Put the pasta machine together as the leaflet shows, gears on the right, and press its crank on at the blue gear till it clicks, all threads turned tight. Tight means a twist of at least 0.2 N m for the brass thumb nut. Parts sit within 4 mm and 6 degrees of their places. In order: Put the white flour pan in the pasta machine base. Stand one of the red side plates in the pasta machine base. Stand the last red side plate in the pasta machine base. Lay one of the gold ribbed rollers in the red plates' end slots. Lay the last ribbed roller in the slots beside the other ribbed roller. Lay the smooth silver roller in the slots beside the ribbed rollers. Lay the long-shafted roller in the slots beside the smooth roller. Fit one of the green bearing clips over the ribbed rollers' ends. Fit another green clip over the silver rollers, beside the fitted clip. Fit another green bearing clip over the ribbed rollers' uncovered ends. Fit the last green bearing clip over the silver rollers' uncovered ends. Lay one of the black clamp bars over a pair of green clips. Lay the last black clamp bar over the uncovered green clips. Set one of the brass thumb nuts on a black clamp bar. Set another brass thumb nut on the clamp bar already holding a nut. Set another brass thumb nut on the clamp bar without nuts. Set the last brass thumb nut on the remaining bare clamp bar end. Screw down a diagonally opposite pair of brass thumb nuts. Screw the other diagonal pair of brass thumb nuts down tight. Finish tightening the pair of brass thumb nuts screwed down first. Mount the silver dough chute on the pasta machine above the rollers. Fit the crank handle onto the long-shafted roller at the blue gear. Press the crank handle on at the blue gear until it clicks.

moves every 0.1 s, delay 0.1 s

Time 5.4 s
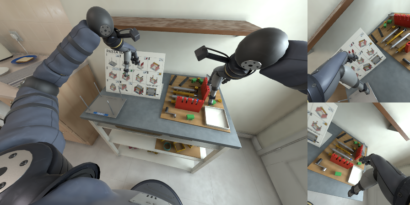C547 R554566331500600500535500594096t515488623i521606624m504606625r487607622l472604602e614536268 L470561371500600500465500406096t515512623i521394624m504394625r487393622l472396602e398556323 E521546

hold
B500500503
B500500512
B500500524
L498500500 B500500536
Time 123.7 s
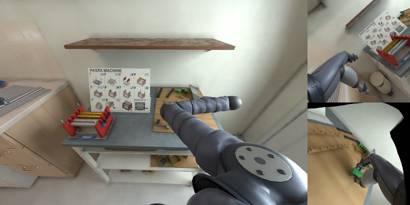C539 R577617384492597524468475591017t515530624i523562626m507563625r490540558l478540553e516581339 L342568321511593536473538412096t515512623i521394624m504394625r487393622l472396602e368565225 E467539

Re512541482
Re514539480
Rr500501499l500501499e517536479
Re520534479
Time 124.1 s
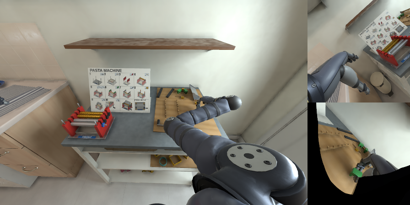C539 R577617384492597524468475591017t515530624i523562626m507563625r490541557l478541551e521599331 L342568321511593536473538412096t515512623i521394624m504394625r487393622l472396602e368565225 E467539

Re523532478
Rt501520494r499501499e525530476
Re527527475
R500501500
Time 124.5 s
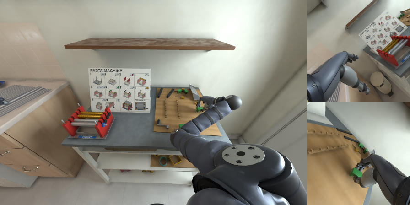C539 R577617384492597525469474591017t515530624i523562626m507563625r490543556l478542550e529611323 L342568321512593536473538412096t515512623i521394624m504394625r487393622l472396602e369565225 E467539

R499500501
hold
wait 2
R500500501 L501499501
R500496501e501495500 L501495501e500495500
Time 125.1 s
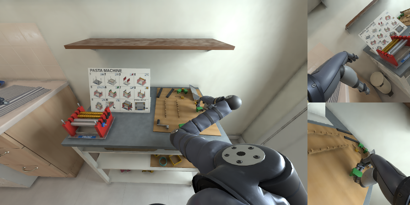C539 R577617385492597525468474591017t515530624i523562626m507563625r489543556l478542550e529611323 L342568321511593536473538412096t515512623i521394624m504394625r487393622l472396602e368565225 E467539

R501488501e501487500 L500487501e500487500
R501479500e501480501 L500479500e500480501
R500474499e501477502 L500474499e500477502
R500474499e501477502 L500475499e500477501
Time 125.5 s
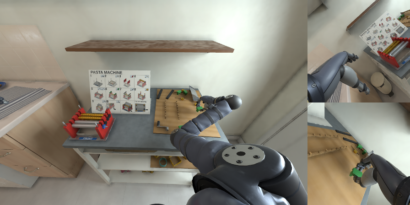C539 R577616384492597524468474591017t515530624i523562626m507563625r489543556l478542550e529611322 L342567321511593536473538412096t515512623i521394624m504394625r487393622l472396602e368565225 E467539

R500478500e500478501 L500479500e500478500
R500480500e500479500 L500481500e500480500
R500482500e500480499 L500482500e500481499
R500487500e499483497 L500487500e500484498
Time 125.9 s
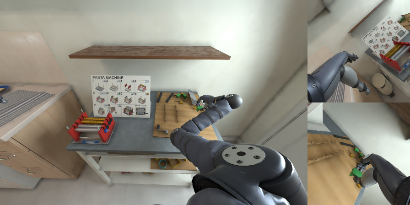C539 R577615384492597524468474591017t515530624i523562626m507563625r489543556l478542550e529610323 L342566321511593536473538412096t515512623i521394624m504394625r487393622l472396602e368564225 E467539

hold
hold
hold
hold
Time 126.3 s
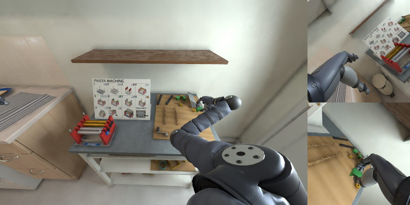C539 R577617385492597524468474591017t515530624i523562626m507563625r489543556l478542550e529611323 L342568321511593536473538412096t515512623i521394624m504394625r487393622l472396602e368565225 E467539

hold
R497494498499499501500
R492488496498497501500
R486487495496495500500
